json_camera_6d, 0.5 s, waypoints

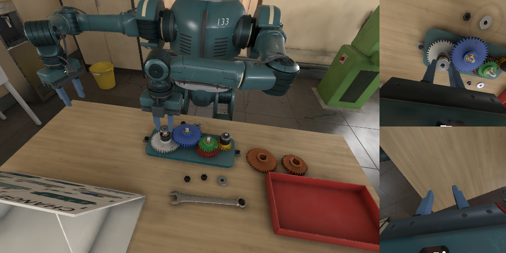R -398 -98 635, -3 71 70, -40 63 -66, 46. L -81 1 589, -2 72 70, 99 13 -10, 30. Base. Camera 502, 3 -72 -69
{"right": {"position": [-0.398, -0.098, 0.635], "rotation": [0.916, 0.298, -0.269, -0.401, 0.633, -0.663], "gripper": 0.046}, "left": {"position": [-0.081, 0.001, 0.589], "rotation": [0.164, -0.683, 0.712, 0.986, 0.132, -0.101], "gripper": 0.030}, "base": [0.000, 0.000, 0.000]}

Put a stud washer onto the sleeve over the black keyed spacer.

{"right": {"position": [-0.398, -0.098, 0.635], "rotation": [0.916, 0.298, -0.269, -0.401, 0.633, -0.663], "gripper": 0.046}, "left": {"position": [-0.081, 0.009, 0.598], "rotation": [0.164, -0.683, 0.712, 0.986, 0.132, -0.100], "gripper": 0.022}, "base": [0.000, 0.000, 0.000]}
